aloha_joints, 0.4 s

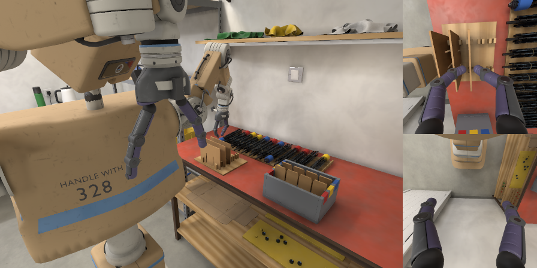R joints 154 -18 -138 56 69 96 -156, 282 33 1269, 0 0 -100, 0 100 0, 126, tips 0 -74 146, 0 74 147. L joints 24 134 -129 91 0 34 -28, -202 670 969, -14 1 -99, 3 100 0, 13, tips 0 15 146, 0 -15 147. Torso joints 518. Base. Camera 577 -154 1447, -69 61 -39, 67 74 -4
[0.421, 2.336, -2.258, 1.596, -0.006, 0.602, -0.486, 0.11, 0.000, 0.015, 0.146, 0.000, -0.015, 0.147, 2.681, -0.320, -2.416, 0.975, 1.208, 1.672, -2.729, 1.00, 0.000, -0.074, 0.146, 0.000, 0.074, 0.147, 0.518, 0.000, 0.000, 0.000]

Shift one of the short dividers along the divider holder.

[0.489, 2.270, -2.299, 1.579, -0.011, 0.538, -0.476, 0.11, 0.000, 0.016, 0.146, 0.000, -0.015, 0.147, 2.681, -0.320, -2.416, 0.975, 1.209, 1.671, -2.729, 1.00, 0.000, -0.074, 0.146, 0.000, 0.074, 0.147, 0.518, 0.000, 0.000, -0.001]
